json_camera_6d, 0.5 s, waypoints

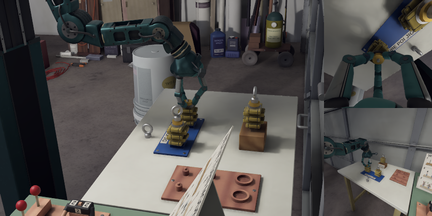R 80 -22 1376, 6 91 42, -100 3 8, 23, tips 0 -20 152, 18 10 152, -17 10 152. Base. Camera 647, -5 -91 -42
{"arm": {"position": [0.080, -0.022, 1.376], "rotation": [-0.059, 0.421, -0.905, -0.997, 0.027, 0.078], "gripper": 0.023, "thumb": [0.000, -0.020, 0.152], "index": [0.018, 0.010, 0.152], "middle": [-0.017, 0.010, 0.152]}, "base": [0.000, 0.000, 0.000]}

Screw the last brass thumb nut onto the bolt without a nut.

{"arm": {"position": [0.080, -0.023, 1.376], "rotation": [-0.004, 0.418, -0.909, -0.998, 0.048, 0.027], "gripper": 0.027, "thumb": [0.000, -0.021, 0.152], "index": [0.019, 0.012, 0.152], "middle": [-0.019, 0.011, 0.152]}, "base": [0.000, 0.000, -0.001]}
